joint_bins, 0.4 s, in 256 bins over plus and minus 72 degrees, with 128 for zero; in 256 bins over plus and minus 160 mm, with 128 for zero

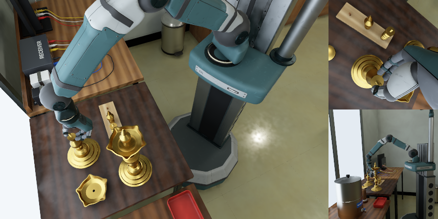R joints 23 49 84 47 -165, 600 -253 165, 48 -37 -80, -63 49 -60, 23, tips 15 27 124, 21 66 125, 4 64 125. Torso joints 697. Base. Camera 670 217 855, -43 -35 -83, -64 77 1

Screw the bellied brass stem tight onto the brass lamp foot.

125 136 111 137 214 19 129 130 128 128 128 128 128 127 127 128 128 128 128
